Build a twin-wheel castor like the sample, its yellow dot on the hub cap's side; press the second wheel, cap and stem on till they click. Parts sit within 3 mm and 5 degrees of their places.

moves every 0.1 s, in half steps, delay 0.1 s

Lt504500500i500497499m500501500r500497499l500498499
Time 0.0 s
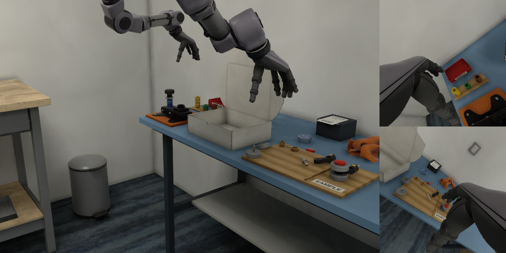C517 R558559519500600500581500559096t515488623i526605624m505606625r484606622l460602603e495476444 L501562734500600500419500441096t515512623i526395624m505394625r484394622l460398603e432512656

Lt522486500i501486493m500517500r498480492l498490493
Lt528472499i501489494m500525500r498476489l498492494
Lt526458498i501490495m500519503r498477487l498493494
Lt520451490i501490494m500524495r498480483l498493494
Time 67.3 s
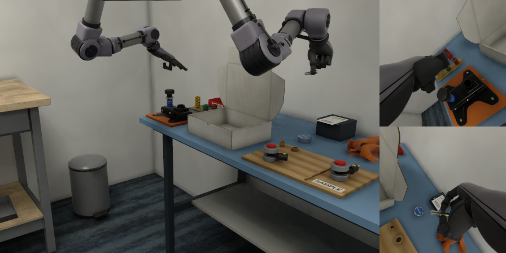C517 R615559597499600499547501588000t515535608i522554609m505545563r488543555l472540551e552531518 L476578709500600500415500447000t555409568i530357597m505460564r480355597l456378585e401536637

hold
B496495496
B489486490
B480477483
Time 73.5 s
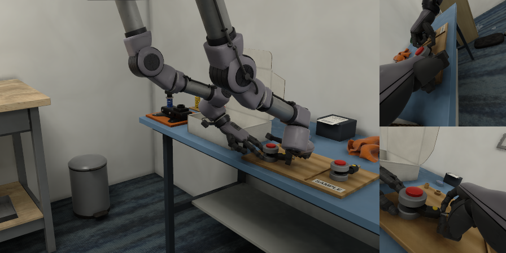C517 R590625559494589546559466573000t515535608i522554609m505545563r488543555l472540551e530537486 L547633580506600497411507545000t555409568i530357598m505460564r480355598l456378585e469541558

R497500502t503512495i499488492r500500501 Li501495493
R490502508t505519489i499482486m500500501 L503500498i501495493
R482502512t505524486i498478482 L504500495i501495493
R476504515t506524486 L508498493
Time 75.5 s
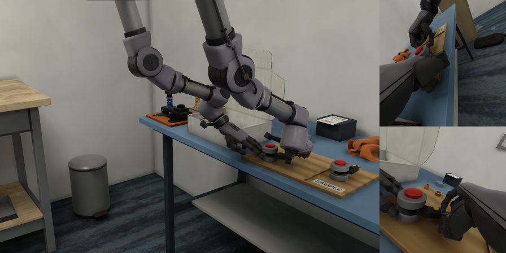C517 R589625560495589546560466572000t514537607i522554609m505545563r488543556l472540551e529537486 L546633579507600497411507545000t555409568i531353591m505460564r480354596l456378585e468541558

Ri500501500 Li499510512
R503498501499500498500t500500499 L498498501501498502500r499494491
R502500499t501500499i500501499 L490484508i500501502r500500499
Rt500498499i500502499 L481468515i500496497r500503504
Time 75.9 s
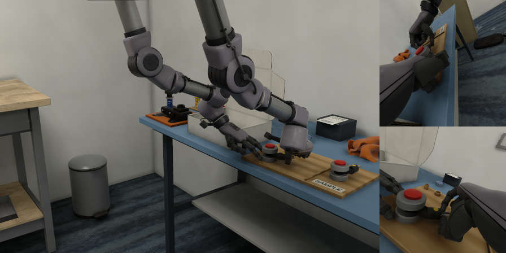C517 R589625560495588546561466572001t513535608i522556609m505545563r488543556l472540551e529537486 L546633580507600497411508546000t555409568i530362602m505460564r479350590l456378585e468541558

Rt501493501i501508500m500499503r500499503l500499502 L479448523i501495495r501505506
R502496499t502488501i501513500m500499507r500498506l500498505 L481436527
R502480492t502487502i501512501m500499509r500497507l501498506 L484436525
R504462482t502493500r500499505l500499505 L487446521i500496496
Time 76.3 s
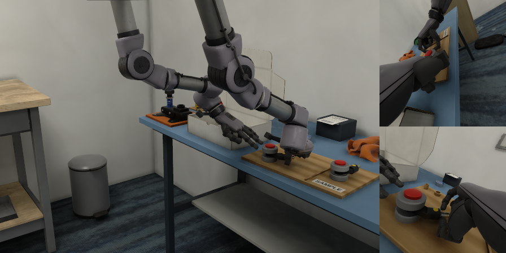C517 R590624560495589546560466572010t514528608i522563609m505544566r488542559l473539553e528537486 L542623584507600498411507545000t555409568i530359600m505460564r480356599l456378585e460543556

R506444474t501499500m500500505r500499504l500500504 L490460515
R511432471l500500502 L494472510i500497496
R513434474r500500502 L497486504i500501500
R513442479 Li500501501
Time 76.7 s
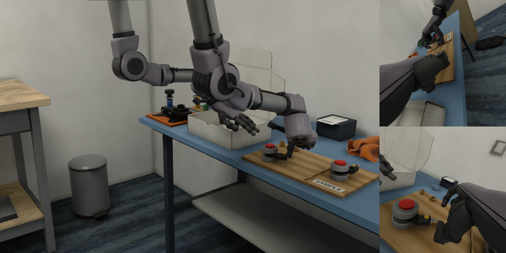C517 R591613555495589546560466572020t516522608i523571610m505543573r489540565l473538559e518541480 L540613587507600497411507545000t555409568i530356596m505460564r480356599l456378585e456543555

R511454483 L500500500
R508470489
R504486495
hold
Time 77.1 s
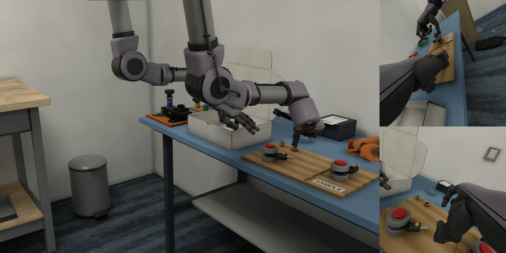C517 R593603551495589546561466572020t516522608i523571610m505543574r489540566l473538559e514542477 L540613588507600497411507545000t555409568i530357597m505460564r480356599l456378585e456543556

hold
R498500501
hold
hold
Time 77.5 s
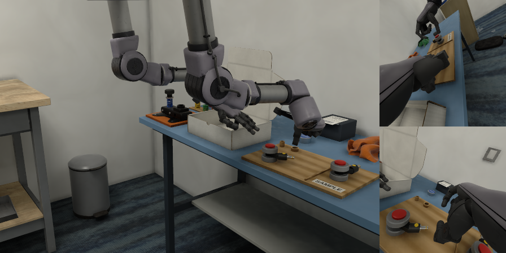C517 R594602551495589546560466572020t516522608i523571610m505543574r489540566l473538559e514542477 L540613588507600497411507545000t555409568i530357597m505460564r480356599l456378585e456543556

hold
hold
hold
hold
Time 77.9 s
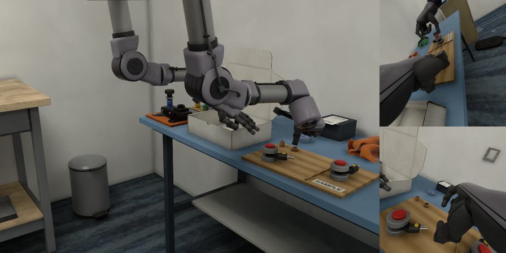C517 R593602551495589546560466572020t516522608i523571610m505543574r489540566l473538559e514542477 L540613588507600497411507545000t555409568i530357597m505460564r480356599l456378585e456543556

done
